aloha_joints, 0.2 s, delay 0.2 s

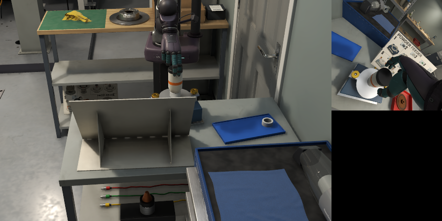R joints -10 20 -5 86 8 37 -9, 625 84 234, 0 0 -100, 98 18 0, 72, tips 15 3 124, 24 90 125, 7 90 125, -10 41 65, -21 39 60. Torso joints 644. Base. Camera 2093 168 958, -84 -7 -53, -8 100 0
[-0.171, 0.351, -0.086, 1.499, 0.131, 0.651, -0.159, 0.75, 0.015, 0.003, 0.124, 0.024, 0.090, 0.125, 0.007, 0.090, 0.125, -0.010, 0.041, 0.065, -0.021, 0.039, 0.060, 0.644, 0.000, 0.000, 0.000]

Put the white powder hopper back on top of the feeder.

[-0.177, 0.288, -0.095, 1.400, 0.110, 0.812, -0.135, 0.75, 0.015, 0.003, 0.124, 0.024, 0.090, 0.125, 0.007, 0.090, 0.125, -0.010, 0.040, 0.066, -0.021, 0.039, 0.060, 0.644, 0.000, 0.000, 0.000]
